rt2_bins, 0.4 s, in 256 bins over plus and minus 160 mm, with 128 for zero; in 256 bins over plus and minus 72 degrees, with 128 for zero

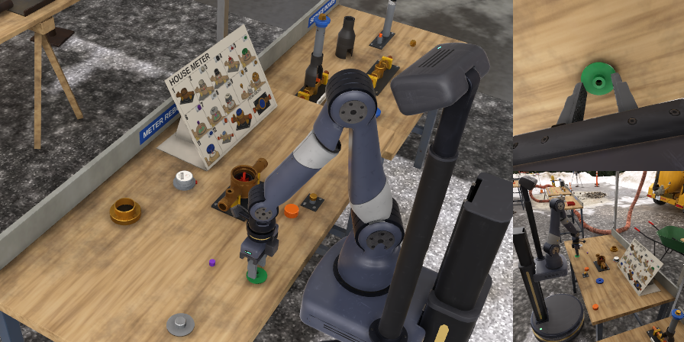R 300 135 36, 1 0 -100, 1 -100 0, 37. Base. Camera -198 1167 1314, 34 -68 -64, -87 -49 6

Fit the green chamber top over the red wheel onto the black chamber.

0 128 129 117 128 128 127 168 128 128 128
